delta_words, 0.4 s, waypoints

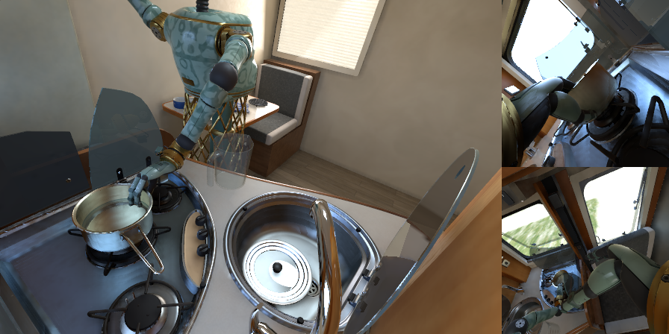R -357 -60 811, 56 52 -65, -82 28 -49, 81, tips 13 -10 103, 18 89 104, 3 90 105. L -225 445 447, -21 84 -50, 32 54 78, 19, tips 13 -30 105, 18 -67 106, 3 -55 105. Camera 875, 7 56 82, 99 -12 0

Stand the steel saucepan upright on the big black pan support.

R right 0 L right 1 away 1 tipaway 0 close 19t504470485i499523495m500512496
